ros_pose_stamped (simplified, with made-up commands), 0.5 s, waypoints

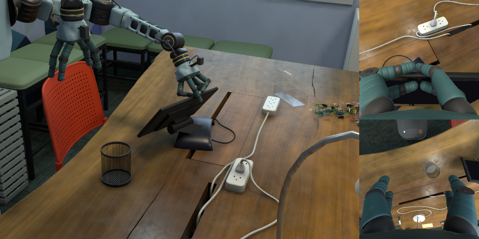R 459 92 377, 0 0 -100, 0 100 0, 112, tips 19 -66 131, 19 66 131, -19 66 131, -19 -66 131. L 573 539 180, 61 -7 -79, -11 -99 0, 0, tips 2 0 133, 19 -13 106, -19 -9 102, -19 10 102. Camera 1339 -663 779, -52 74 -43, 81 59 4
right_pose: {position: {x: 0.4594, y: 0.0920, z: 0.3771}, orientation: {x: 0.000, y: 1.000, z: 0.000, w: 0.001}}
right_gripper: {position: 0.1117}
right_thumb: {thumb_x: 0.0186, thumb_y: -0.0658, thumb_z: 0.1312}
right_index: {index_x: 0.0186, index_y: 0.0657, index_z: 0.1312}
right_middle: {middle_x: -0.0186, middle_y: 0.0657, middle_z: 0.1312}
right_ring: {ring_x: -0.0186, ring_y: -0.0657, ring_z: 0.1312}
left_pose: {position: {x: 0.5733, y: 0.5394, z: 0.1797}, orientation: {x: 0.944, y: -0.052, z: 0.325, w: 0.017}}
left_gripper: {position: 0.0000}
left_thumb: {thumb_x: 0.0019, thumb_y: -0.0002, thumb_z: 0.1326}
left_index: {index_x: 0.0186, index_y: -0.0130, index_z: 0.1056}
left_middle: {middle_x: -0.0186, middle_y: -0.0095, middle_z: 0.1017}
left_ring: {ring_x: -0.0186, ring_y: 0.0096, ring_z: 0.1017}

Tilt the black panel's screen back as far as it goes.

right_pose: {position: {x: 0.4625, y: 0.0941, z: 0.3760}, orientation: {x: 0.000, y: 1.000, z: -0.001, w: 0.000}}
left_pose: {position: {x: 0.5837, y: 0.5385, z: 0.1667}, orientation: {x: 0.944, y: -0.054, z: 0.326, w: 0.019}}
left_thumb: {thumb_x: 0.0001, thumb_y: -0.0011, thumb_z: 0.1317}
left_index: {index_x: 0.0186, index_y: -0.0131, index_z: 0.1054}
left_middle: {middle_x: -0.0186, middle_y: -0.0225, middle_z: 0.1127}
left_ring: {ring_x: -0.0186, ring_y: 0.0206, ring_z: 0.1117}
